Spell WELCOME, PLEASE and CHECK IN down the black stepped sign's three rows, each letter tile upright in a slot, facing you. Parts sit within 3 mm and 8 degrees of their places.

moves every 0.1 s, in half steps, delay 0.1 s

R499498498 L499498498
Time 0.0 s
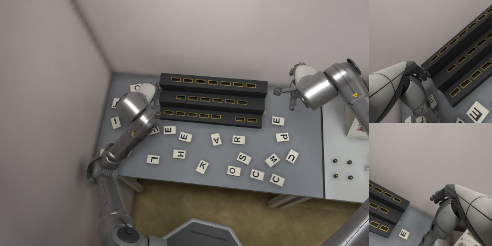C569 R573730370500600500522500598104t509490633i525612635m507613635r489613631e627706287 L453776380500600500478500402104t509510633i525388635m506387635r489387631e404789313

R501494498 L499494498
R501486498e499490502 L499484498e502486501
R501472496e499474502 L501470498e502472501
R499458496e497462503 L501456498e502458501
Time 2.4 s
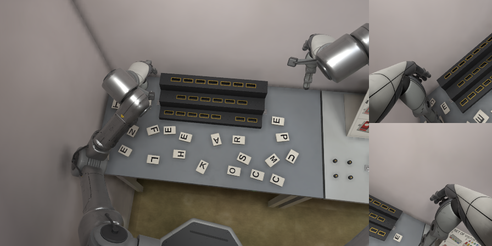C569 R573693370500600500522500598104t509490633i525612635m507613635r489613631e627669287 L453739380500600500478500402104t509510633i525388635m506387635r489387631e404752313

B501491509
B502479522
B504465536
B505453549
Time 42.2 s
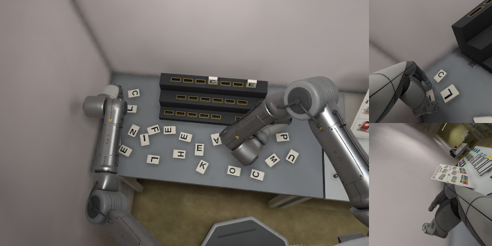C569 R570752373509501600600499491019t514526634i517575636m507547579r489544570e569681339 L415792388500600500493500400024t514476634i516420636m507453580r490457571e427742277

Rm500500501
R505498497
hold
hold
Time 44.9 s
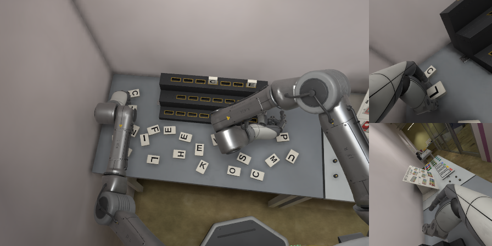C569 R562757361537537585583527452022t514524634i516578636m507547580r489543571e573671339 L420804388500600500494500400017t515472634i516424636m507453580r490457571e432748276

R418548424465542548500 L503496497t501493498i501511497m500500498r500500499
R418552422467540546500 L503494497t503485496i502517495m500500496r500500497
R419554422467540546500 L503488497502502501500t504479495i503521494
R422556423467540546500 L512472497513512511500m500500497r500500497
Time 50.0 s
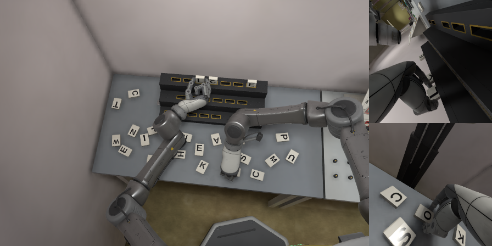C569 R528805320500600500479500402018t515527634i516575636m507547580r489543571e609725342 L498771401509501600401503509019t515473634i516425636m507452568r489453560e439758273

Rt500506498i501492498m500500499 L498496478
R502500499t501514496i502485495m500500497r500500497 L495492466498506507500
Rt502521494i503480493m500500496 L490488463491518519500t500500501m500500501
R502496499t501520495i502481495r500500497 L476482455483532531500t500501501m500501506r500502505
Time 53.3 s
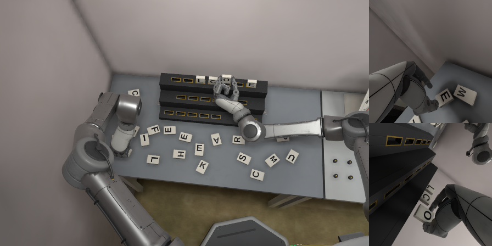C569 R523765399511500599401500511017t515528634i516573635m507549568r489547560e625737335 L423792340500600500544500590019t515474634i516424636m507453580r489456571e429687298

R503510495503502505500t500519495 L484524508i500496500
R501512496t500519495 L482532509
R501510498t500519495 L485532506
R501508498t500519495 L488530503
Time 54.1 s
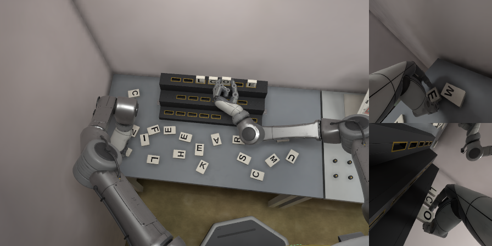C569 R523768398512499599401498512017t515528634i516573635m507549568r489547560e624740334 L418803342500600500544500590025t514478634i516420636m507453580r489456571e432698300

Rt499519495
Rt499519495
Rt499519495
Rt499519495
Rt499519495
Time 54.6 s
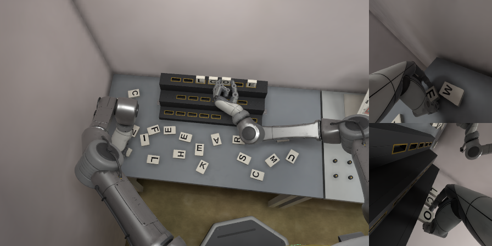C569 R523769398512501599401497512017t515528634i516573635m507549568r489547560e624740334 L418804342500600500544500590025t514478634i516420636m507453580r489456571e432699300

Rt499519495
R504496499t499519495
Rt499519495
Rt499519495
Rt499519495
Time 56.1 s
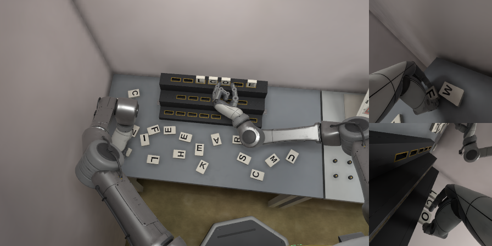C569 R523770394509502600400499509020t515526634i516575635m507549568r489547560e625741333 L418805342500600500544500590017t515472634i516426636m507453580r489456571e432699300

R540484434480440472500m500498508r500497507e604394516 L503492497t502479494i503521494m500500497r500500497
R559490416477432467500m500498508r500497507e618390500 L506482498509506504500t502480495m500500497r500500497
R575498406476430465500m500500506r500499506e621400481 L513464501524516512500t502480495m500500497r500500497e475450482
R584508401476428465500m499500504e618444454 L534442512539526523500t502480495m500500497r500499497e478422481
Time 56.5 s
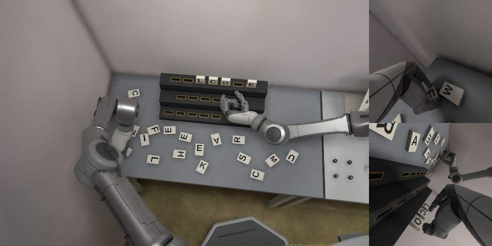C569 R528769381473515595406516471019t514526634i516575635m507547575r489544567e645722335 L418804343499600502545499589015t515471634i516427636m507453575r489456567e431697300

R590516402476430463500r500500503e611492434 L560424532551532528500t502480494m500500497r500499497e501404496
R598526408476432463500m500500502e589516431 L582418551553534529500t502480494m500500497r500499497
R596530411476432465500e566512445 L594422560549532529500t502480494m500500497r500499497e540440527
R594532415475432467500 L598432567544530526500t502480494m500500497e548466533
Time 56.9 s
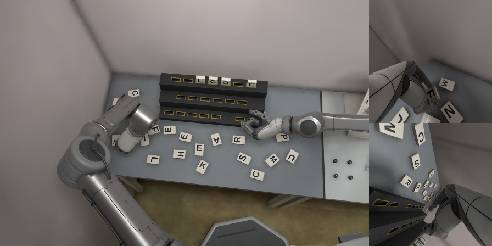C569 R545773360440541569437529428019t514525634i516575635m507546579r489543571e668715324 L428790350485592536565481574015t515471634i517427636m507453571r489455563e430678298

R588536419476432465500 L595438572543528524500t502480494m500499498r500499498
R580538425474430463500 L594444575541526522500t502480494m500499498r500499499
R571542434474428463500 L595446572541526522500t502480494m500499499
R560540447476430463500 L598452573541526522500t502480494
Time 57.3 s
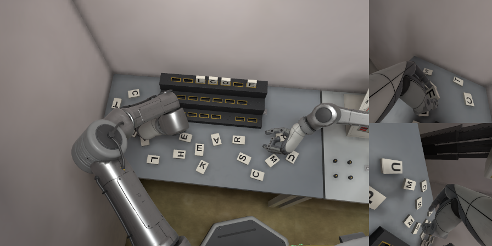C569 R563781342429564527485524404020t514525634i516575635m507547580r489543571e673712321 L448776366482573566582475551016t515471634i517427636m507452568r489454560e442671306

R542538464478434464500 L597456578543526524500t502480494
R525530479481442468500 L596462580546528525500t502480494
R510522489485454473500 L594468583548532527500t502480494e607534546
R501512496491470482500 L585480579551534528500t502480494
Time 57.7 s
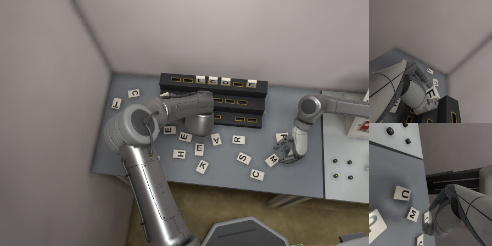C569 R574790332442580486534508406020t514525634i516575635m507547580r489543571e661711330 L469765384487547587594477526016t515471634i516427636m507452568r489454560e461672315

R497506497495486489500 L573494572555534529500t502480494
L550508557551532528500t502480494e588588527
L526518537541526522500t502480494e564582516
L509516518527516516500t502480494
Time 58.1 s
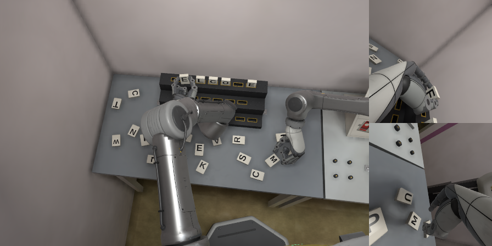C569 R574792331452584475546500411020t514525634i516575635m507547580r489543571e653712334 L485762400504512599600492497016t515471634i516427636m507452568r489454560e480683322

L499508502514506507500t502480494
Lt502480494
Lt502480494
Lt502480494
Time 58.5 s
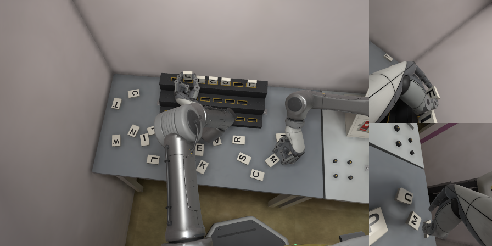C569 R574792331452584475546500411020t514525634i516575635m507547580r489543571e653712335 L487764403511500599599500489016t515471634i517427636m507452568r489454560e485691323

Lt502480494
L496500499t502480494
R497500497 L493500498t502480494
R495500497 Lt502480494
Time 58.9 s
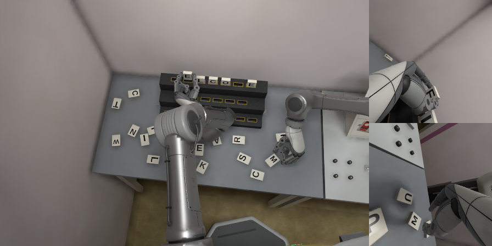C569 R574792331452584475546500411020t514525634i516575635m507547580r489543571e653712335 L487764403511500599599500489016t515471634i517427636m507452568r489454560e485691323

Lt502480494
L497498497t502480494
Lt502480494
Rt500498500i500502500 Lt502480494
R498506499500494500500t499496500i500504500 L498504494500500494500t502480494
R496514501500490500500 L498510492501500489500t502480494
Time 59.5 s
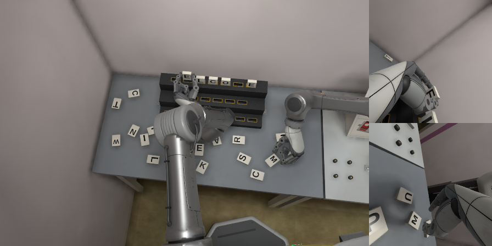C569 R574793331452584475546500411020t514525634i516576635m507547580r489543571e652712335 L486764403511500599599500489016t515471634i517427636m507452568r489454560e484691323

R495520503500486500500 L497510495502500491500t502480494
R495522503500486500500 L497508497t502480494
R495530503502486499500 L499508498t502480494
R497540503502488499500 L499506496t502480494
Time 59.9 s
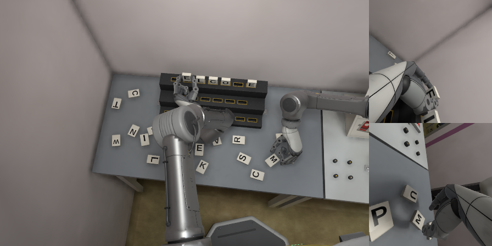C569 R573797332454584470554500416025t514522634i516579635m507547580r489543571e648715336 L486766402511498599599495489016t515471634i517427636m507452568r489454560e483693323

R496538501500490500500 L499506498498500499500t502480494
R498530499 L498506499494500500500t502480494
R497516497 Lt502480494
Lt502480494
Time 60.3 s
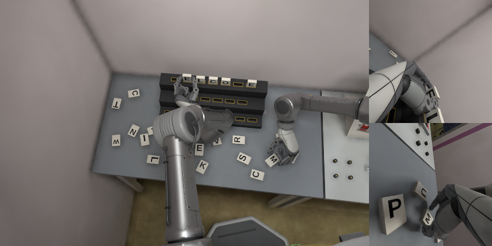C569 R573804333456583467560499420025t514522634i516579635m507547580r489543571e643720337 L486768403511500599599494489016t515471634i516427636m507452568r489454560e483694323

Lt502480494i503520494
R499498498502500499500 Lt502479494
Rt500501500i500499500 Lt502483496i502516496
Rt501505500i500495500 L499504498t501494499i501506499
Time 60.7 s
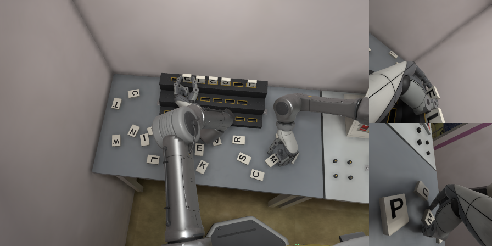C569 R573805332456584467560500420025t514522634i516579635m507547580r489543571e643720337 L486769403511501599599494489016t515471634i517427636m507452568r489454560e483693323

R498500499 L499510496t500501500i500499500
R498502499i500495500
Rt500503501i500494500 L497502495t500501500i500499500
Rt501503501 L496498485
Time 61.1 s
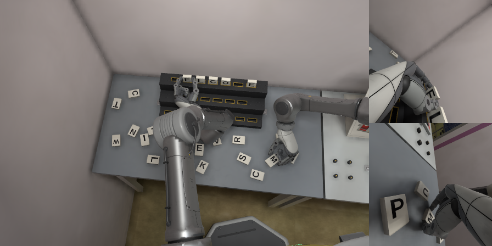C569 R573805333456584467560500420020t515526634i516577636m507547580r489543571e643720337 L486770402511501599599494489019t515473634i517425636m507452568r489454560e483695323

Rt501503500i501493499 L494498470t500501500i500499500
R497500497i501495499 L486490454490498501500
R497498497t501510497i502488497m500500498r500500498 L474482439478496502500m500501504r500501503
R497496497t502518495i503481495m500500496r500500497 L451482422469496502500m500501506r500502506
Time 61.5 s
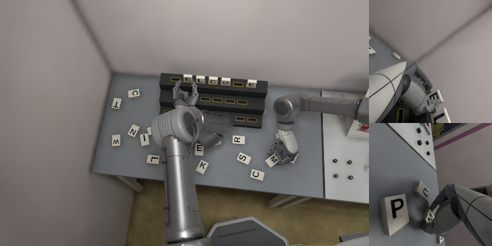C569 R573805333456584467560500420017t515527634i516575636m507547580r489543571e643720337 L485770397510504599599494490020t514474634i517425636m507452568r489454560e482692323

R498492499502500499500t502519495i503481495r500500497 L429492409465494501500m500500507r500503507
R492472502516494492500t501512497i502488497m500500496r500500497 L413502405468494502500m499500507r500502507e437442479
R486450510532486481500t500509498i501491498m500500497r500500497e472434528 L408508408469494502500m499500506r500501505e441454478
R469424531547478473500t501510498i501490498m500500497r500500497e438406541 L402516412471494501500m500500502e433468474
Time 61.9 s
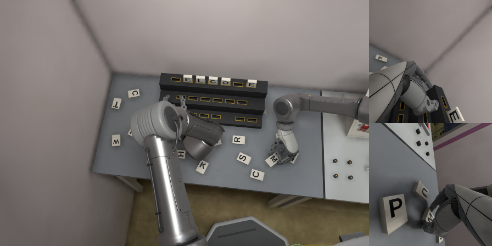C569 R572803333458586470561502421016t515528634i516573635m507547576r489544568e643718338 L472769380507527596600494495020t514474634i517424636m507452575r489457568e470678320

R452408554553474467500t501513497i501487497m500500497r500500497 L401518414473496501500m500500502e401482460
R438404572555474467500t501515496i502485496m500500497r500501497 L400524417473496501500m500500502r500500501e373500442
R433410582553476467500t502517496i503483496m500500497r500501497 L399526421473496501500e365506428
R432418588550478470500t502519495i503481495m500500497r500501497 L401528423474496503500e366512413
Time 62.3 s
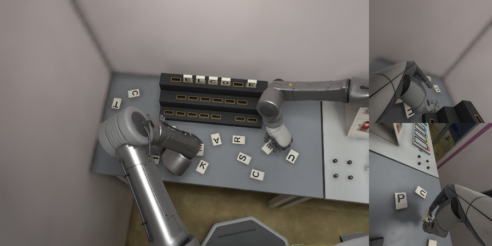C569 R565787344480598498575514435016t515528634i516573635m507547572r489544564e627697346 L452774362503545589600494499020t514475634i517424636m507453579r489457571e451673311

R436424593548478471500t502521494i503479494m500501498r500501498 L403528424474496503500e365518397
R436432595546478471500t502521494m500501498 L403532428473496501500e375524386
R435436598549478473500t502521494i503480494r500502499 L402532433471496501500e396522387
R435446600553476472500t502520494m500501499 L406536440468494502500e423516402
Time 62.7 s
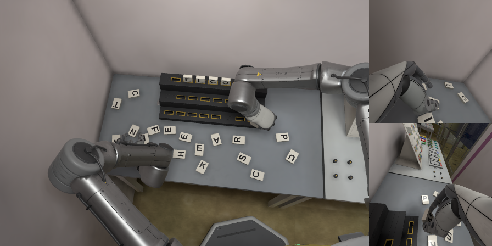C569 R552772365497595530587517453016t515528634i516573636m507548569r489545561e602682347 L431781347500561579600496503020t514475634i517424636m507453580r489457571e424676291

R438454603556476469500t502520494 L414536450466494503500e451510430
R447472597559474466500t502520495 L437532473465496501500e479506468
R458490585560474468500t502520495 L463526493468496502500e494508491
R476506560551476472500t502520495 L486516502478496502500
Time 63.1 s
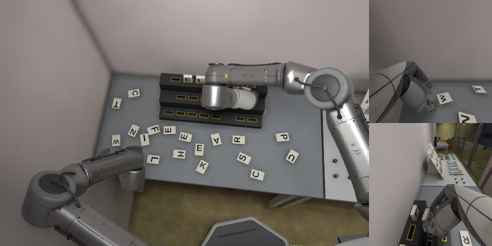C569 R539762387508577563596510475016t515529634i516573636m507549568r489547560e577678342 L413790336496578562600499508020t514475634i517424636m507453580r489457571e412678275

R491514536540482479500t503520494
R499512513524490490500t503520494
R502504499511496495500t503520494
Rt502518495i502482495 L501496498
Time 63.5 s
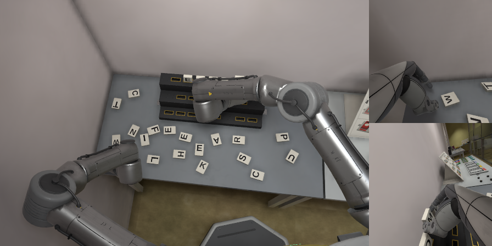C569 R535763398509556583599501489016t515529634i516573636m507549568r489547560e565684337 L410792336495584554600500510020t514475634i517424636m507453580r489457571e412679275

Rt501511497i501488497
Rt501509498i501491498
hold
R504498499 L504496499
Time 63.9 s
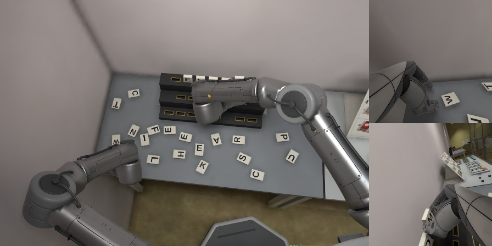C569 R535763397509554583599500489017t515528634i516573636m507549568r489547560e565684337 L410792336495584554600500510020t514475634i517424636m507453580r489457571e412679275

R506498498 L508496498
R508498498 L508496498
R506498498
hold
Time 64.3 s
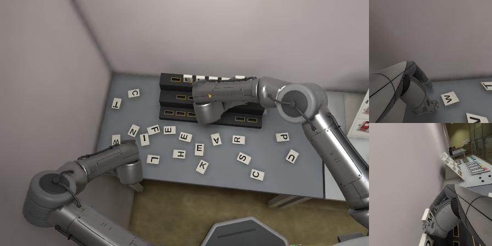C569 R536763397509554583599500489017t515528634i516573636m507549568r489547560e565684337 L411792336495584554600500510020t514475634i517424636m507453580r489457571e412679276

hold
R503504495501500504500 L502510522t500501500i500499500
R503510495504502507500 L499524544500502500500t500504500i500497500
R503512497 L500532548
R502510499 L499534537
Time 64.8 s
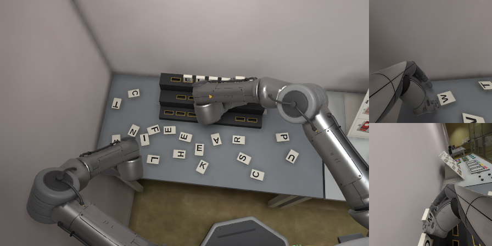C569 R536764397508554584599502489017t515528634i516573636m507549568r489547560e565684337 L411795341495584554600500509022t514476634i517423636m507453580r489457571e414682279

R503508497 L501530527
R503506495 L501528518
R503504497498500501500 L503522510
R504504499494500502500 L502516501
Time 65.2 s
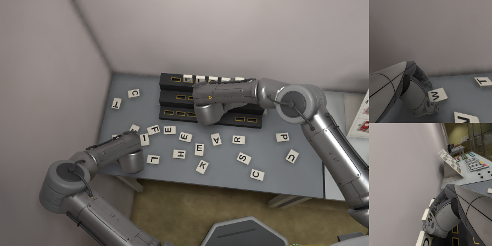C569 R536767397508553584599503488017t515528634i516573636m507549568r489547560e565686337 L410802348495584554600500509025t514478634i517421636m507453580r489457571e417688284

L502508499
R504500499
hold
R502498499
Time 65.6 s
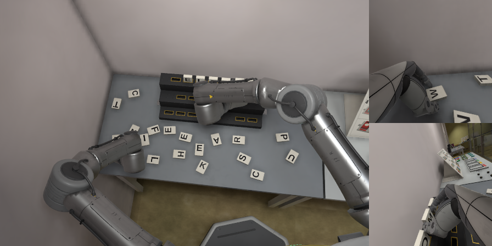C569 R536768397508555583599503488017t515528634i516573636m507549568r489547560e566686337 L410804349495584554600500509025t514478634i517421636m507453580r489457571e417690285

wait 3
L501498498
hold
hold
R503504497t501505499i500495499 L501500498t501495500i500505500
R503510497t500499500i500499500 Lt501494500i500507499
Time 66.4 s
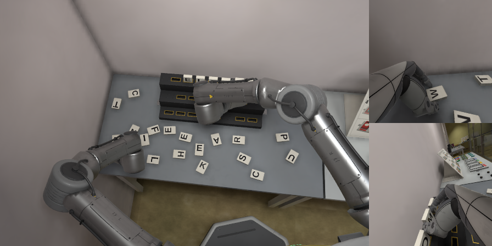C569 R536768398508555583599503488017t515528634i516573636m507549568r489547560e565687337 L410804348495584554600500509025t514478634i517421636m507453580r489457571e417690285

R501510498i500501500 L501502498
R501502496 Lt501495500i500506500
R500498484t500499500i500501500 Lt500499500i500501500
R498496469i500501500 Lt501492498i501508498m500500499r500499499
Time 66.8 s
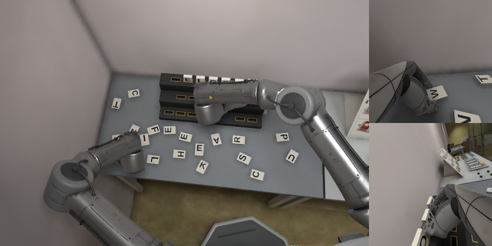C569 R536769397508555583599503488020t515526634i516574636m507549568r489547560e565688337 L410804348496584555600500509019t514475634i517426635m507453580r489457571e417690285

R495488450492494500500i500502500 L501500498t501484496i501514496m500500496r500500497
R490484430481490499500m500499504r500498504 L501498498t502479494i502518494
R483492405474486496500i500501500m500498507r500497507 L501496498t501480495m500500497r500500497
R476506386470484497500m500498508r500497507 L502490499499498498500t501483496i502515496m500500497r500500497
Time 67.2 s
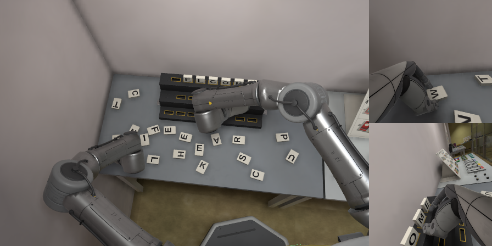C569 R534768388505560580600502492021t514525634i516576636m507548568r489546561e566683337 L410805348496584554600500509017t515473634i516428635m507453577r489457569e417690285

R470520380470484496500i500499500m499500507r500499506 L504480501505488486500t500489498i501509498m500500497r500500497
R467532381470486496500m499500502r500500504 L509466504511474470500t500491498i501507498m500500497r500500497
R465546383470486497500t500501500m500500502r500500503 L522452515513460453500t500491498i501508498m500500497r500499497e486468477
R465554389470486497500m500500502 L536440526514452443500t500490498i501509498m500500497r500499497
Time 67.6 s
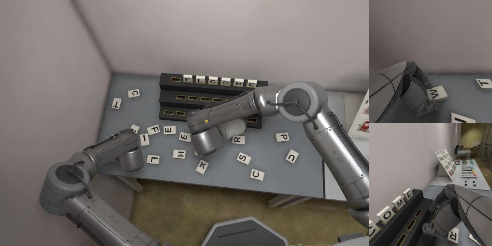C569 R528772364498575566600499503020t514525634i516576636m507547577r489544569e563681336 L411801349499582557598489518017t515473634i516428635m507453573r489457565e415688282

R464562404468484496500r500500501 L554432540515446438500t500488497i501512497m500500497r500499497
R467564420466482497500m500500502 L567430549514446436500t501486497i502514497m500500497
R475558451468482498500m500501502 L577432558514446434500t501484496i503516496m500499497r500499498
R484546479471484499500 L583432565511446433500t501482496i503517495r500498499
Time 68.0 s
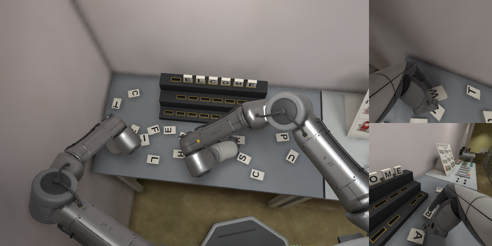C569 R520785343494588548599498515019t515526634i516576636m507546579r489544571e558690333 L421789356509574567572449547017t515473634i516428635m507453570r489455562e413681277

R495526495482490501500 L588436568509446433500t501480495i503519494
L593438571507448434500t501480495
L595442572505448433500t501480495
R501498498500500500500 L593446571505448433500t501480495
